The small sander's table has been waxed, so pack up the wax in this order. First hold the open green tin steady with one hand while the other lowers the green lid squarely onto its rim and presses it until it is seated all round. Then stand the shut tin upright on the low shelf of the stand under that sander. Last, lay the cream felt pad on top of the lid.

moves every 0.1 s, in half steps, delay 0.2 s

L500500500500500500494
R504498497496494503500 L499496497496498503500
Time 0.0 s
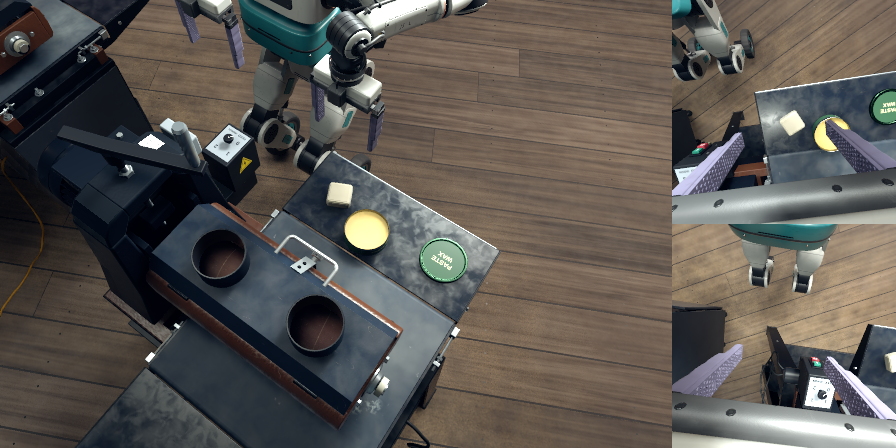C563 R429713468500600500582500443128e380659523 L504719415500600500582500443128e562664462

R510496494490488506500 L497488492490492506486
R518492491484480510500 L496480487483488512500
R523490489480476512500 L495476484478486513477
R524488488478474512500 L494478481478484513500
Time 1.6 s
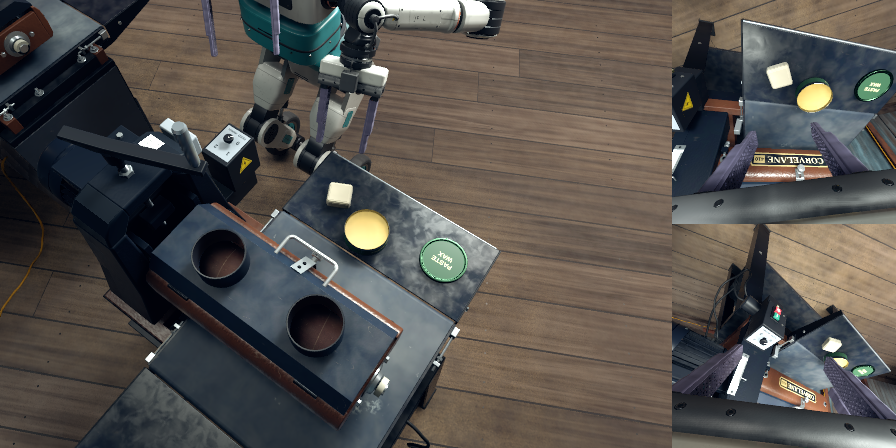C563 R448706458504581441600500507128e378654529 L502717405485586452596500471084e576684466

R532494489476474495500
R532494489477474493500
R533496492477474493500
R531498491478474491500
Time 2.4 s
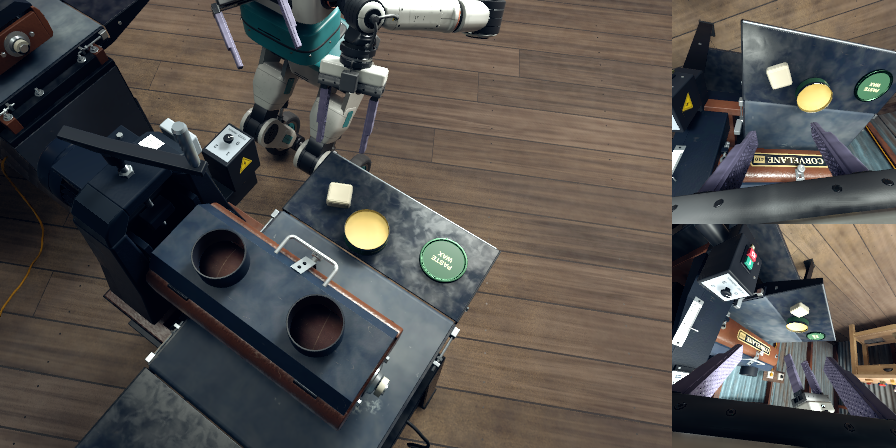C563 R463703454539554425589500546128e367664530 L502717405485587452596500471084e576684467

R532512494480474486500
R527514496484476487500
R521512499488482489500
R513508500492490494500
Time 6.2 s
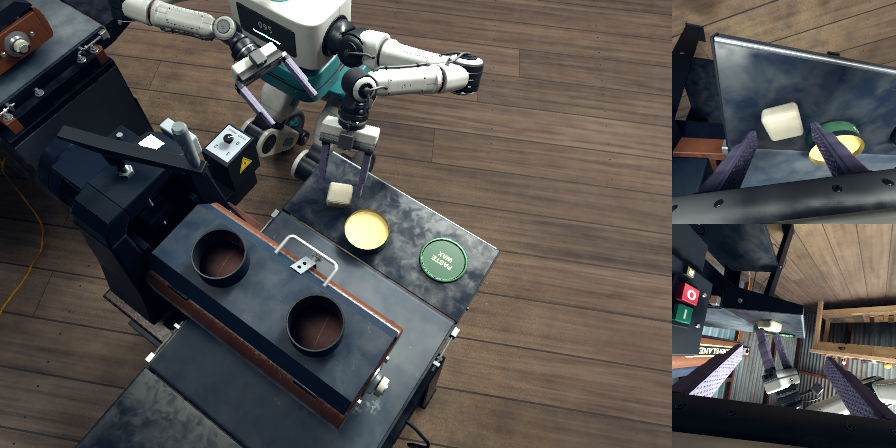C563 R473747452565531430573500568128e359725525 L501764403486587452596500472084e576728465

L501512498
L500504500
hold
L500500500500500500460
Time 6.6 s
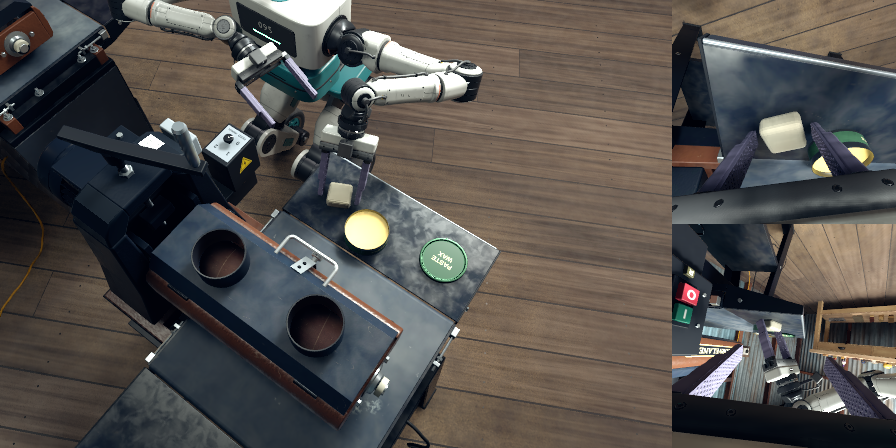C563 R473747452565531430573500568128e358725525 L501769402485586452596500472084e577732464

L500502500500500500460
L500500500500500500460
hold
L500500500501500498469
hold
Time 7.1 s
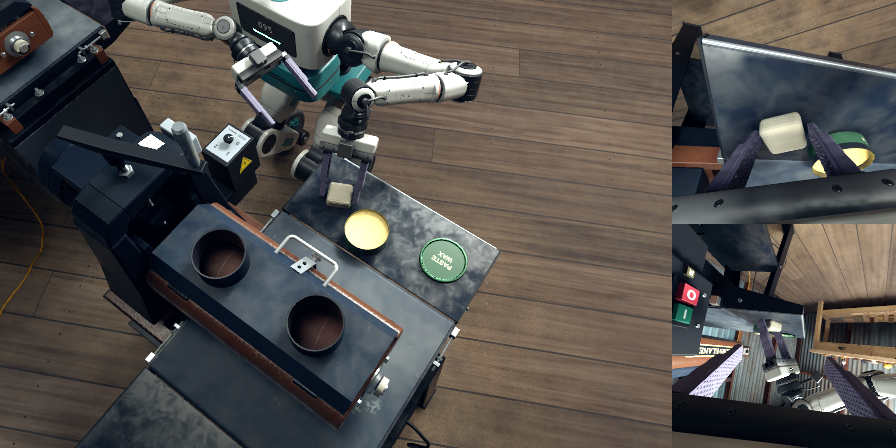C563 R473747452565531430573500568128e358725525 L501769402485586452596500472064e577732464

L500502500
hold
hold
hold
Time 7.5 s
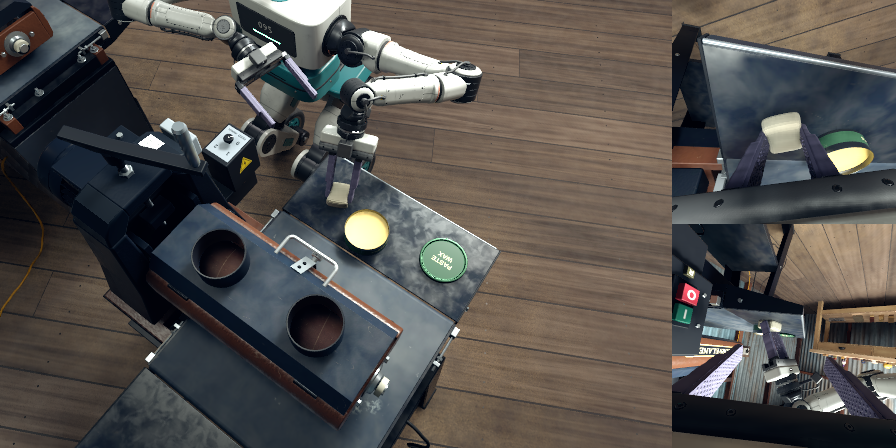C563 R473747452565531430573500568128e358725525 L501769402486587452596500472046e576732463

L500500500
L500490500
L501478503
L503470504
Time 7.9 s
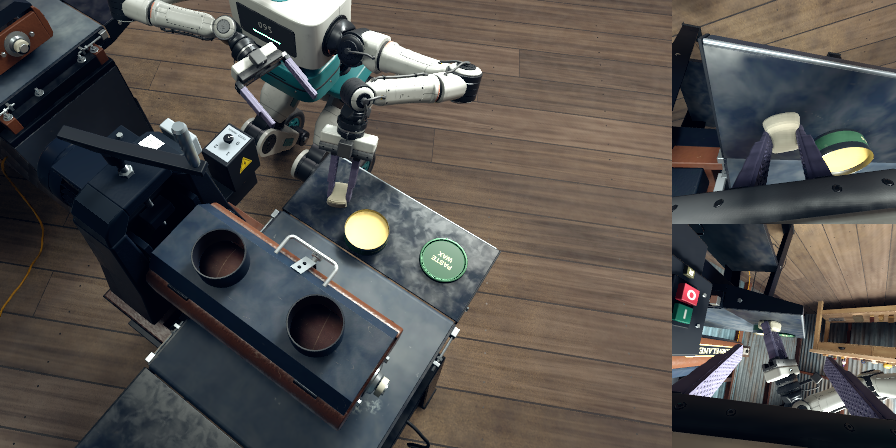C563 R473747452565531430573500568128e358725525 L501769402486587452596500472035e576732463

L501466503
L499472502
L501480503
L502490501
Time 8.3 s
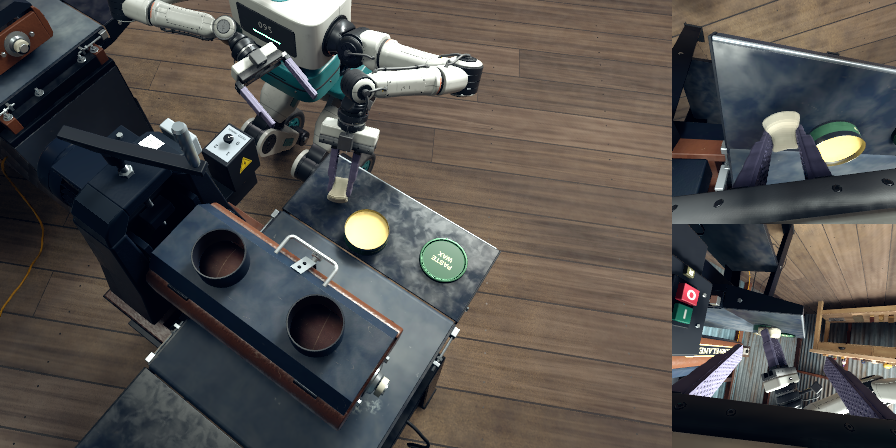C563 R473747452565531430573500568128e358725525 L501762403486587452596500472035e576727464

L500496500
hold
hold
L491502495499510502500
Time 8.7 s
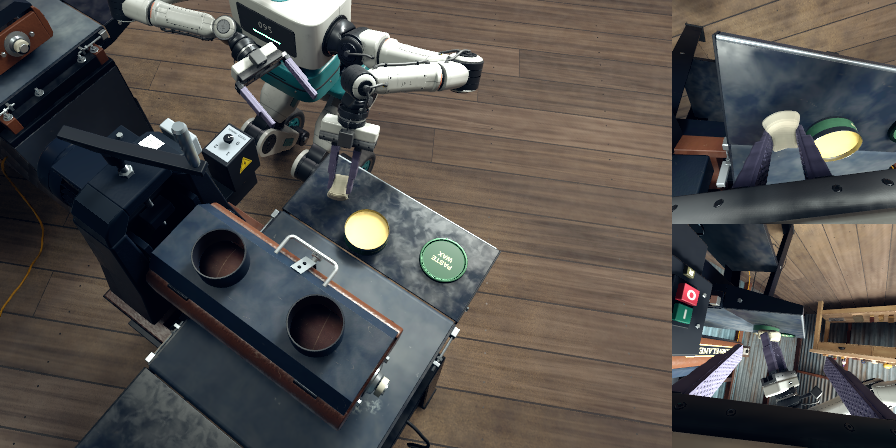C563 R473747452565531430573500568128e358725525 L501760403486587452596500472035e576725465

L480502490499522502500
L475500487500530500500
L471500487500534500500
L468500488500536500500
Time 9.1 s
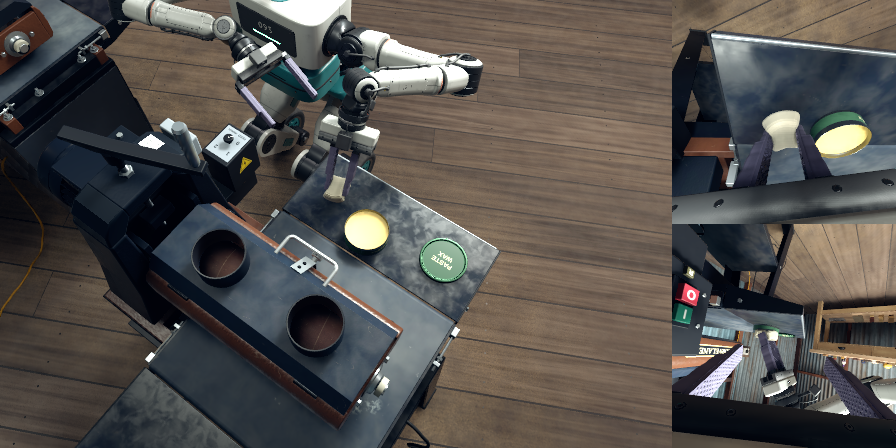C563 R473747452565531430573500568128e358725525 L499761401480587454592500461035e576727464

L469500486500536500500
L471500487500536500500
L471502487500536500500
L471506487499536502500
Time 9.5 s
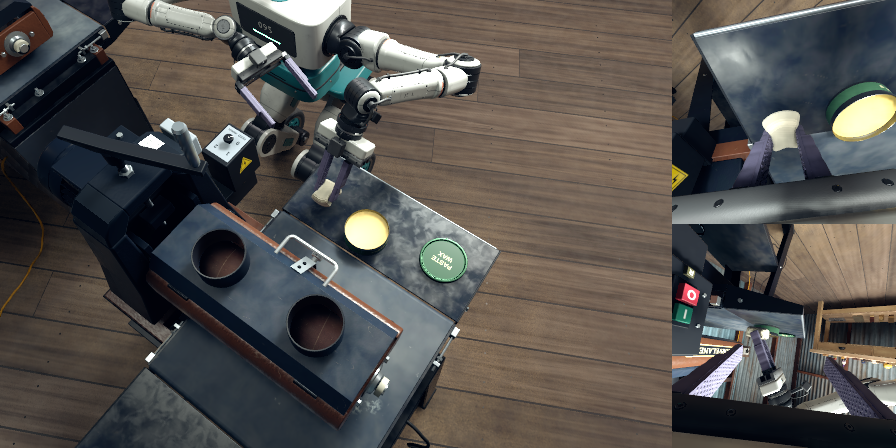C563 R473747452565531430573500568128e358725525 L492761399469587461578500437035e574725463

L471510487497534501500
L474522489497532501500
L479532492500526500500
L489532495500514500500
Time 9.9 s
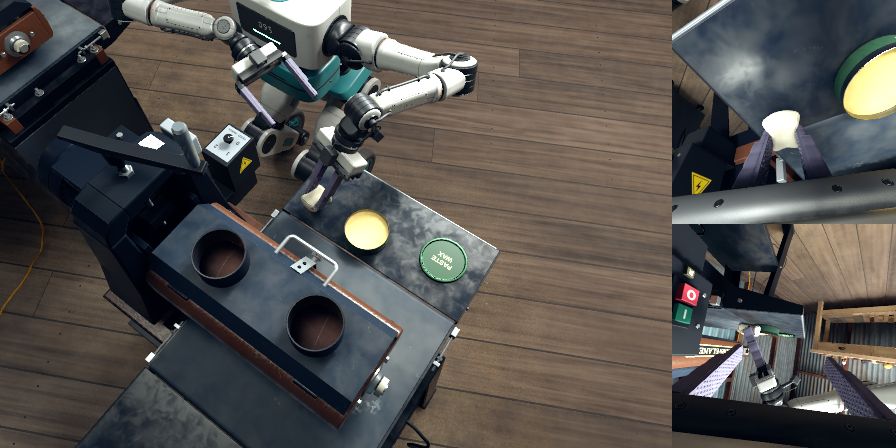C563 R473747452565531430573500568128e358725525 L485762396460587471558500419035e571722460

L496526498500506500540
L499516502500502500540
L499508502500500500540
L500504500500498500540
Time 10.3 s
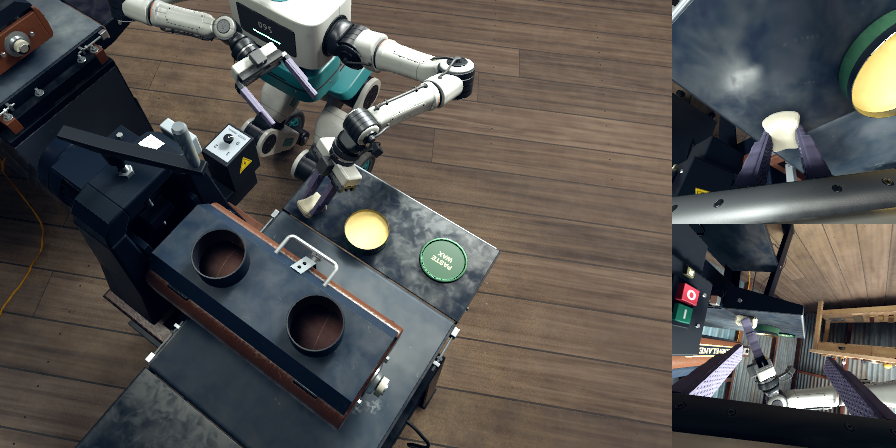C563 R473747452565531430573500568128e358725525 L483769395457587475550500413035e570723458

L500502500500498500540
L500500500500500500526
hold
hold
